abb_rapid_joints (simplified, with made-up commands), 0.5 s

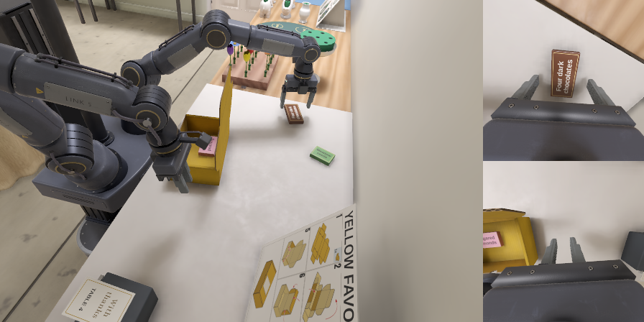R joints -30 1 -21 111 -23 61 10, 400 -229 142, 20 2 -98, 11 -99 0, 25. L joints -6 56 -36 44 10 80 92, 635 324 50, 0 0 -100, 95 31 0, 97. Torso joints 367. Base. Camera 603 -617 686, -12 67 -73, 97 23 6
T_ROB_R: MoveAbsJ [-30.2,1.3,-21.4,110.8,-22.8,60.6,10.4], v10, fine, tool0;
T_ROB_R: g_MoveTo 25.0;
T_ROB_L: MoveAbsJ [-5.9,55.8,-35.8,44.1,9.7,80.5,92.3], v10, fine, tool0;
T_ROB_L: g_MoveTo 97.1;
Set_torso [367.0];
Set_base [0.0,0.0,0.0];

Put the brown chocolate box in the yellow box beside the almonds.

T_ROB_L: MoveAbsJ [-5.4,57.6,-35.3,47.0,10.0,75.8,92.3], v80, fine, tool0;
T_ROB_L: g_MoveTo 72.1;
Set_base [-0.1,-0.1,0.0];
